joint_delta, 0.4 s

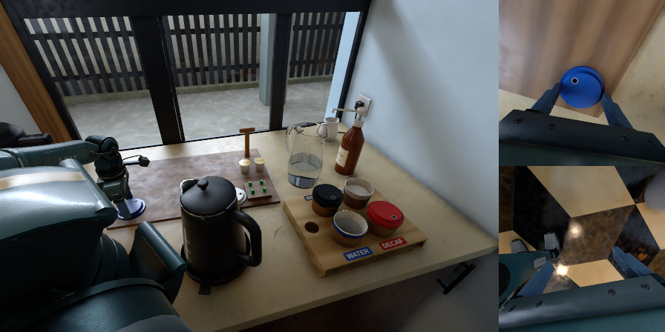R joints 3 36 -87 48 -160 13 -113, 91 -360 488, 0 -1 -100, 2 -100 1, 110. L joints 108 110 -128 78 -91 68 -57, 199 683 894, 1 0 -100, -45 -89 -1, 76. Torso joints 479. Base. Head 44 37. Camera 92 61 1421, 58 56 -60, 69 -72 0

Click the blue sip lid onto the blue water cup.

R499503502506498504501500 L514496481491502495497494 T499 B500500500
